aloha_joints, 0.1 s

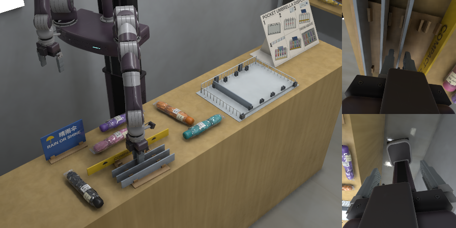R joints -27 14 18 117 0 31 28, 348 -38 1209, 0 0 -100, 0 -100 0, 94. L joints 36 77 13 45 -1 46 -60, 491 502 989, -1 1 -100, -42 -91 0, 24. Torso joints 955. Base. Camera 1544 1238 2277, -68 -37 -63, -48 88 -1
[0.624, 1.347, 0.219, 0.782, -0.014, 0.795, -1.047, 0.25, -0.479, 0.251, 0.314, 2.038, -0.001, 0.539, 0.480, 1.00, 0.955, 0.000, 0.000, 0.000]

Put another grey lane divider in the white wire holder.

[0.623, 1.345, 0.223, 0.785, -0.014, 0.788, -1.046, 0.25, -0.479, 0.251, 0.314, 2.037, -0.001, 0.539, 0.480, 1.00, 0.955, 0.000, 0.000, 0.000]
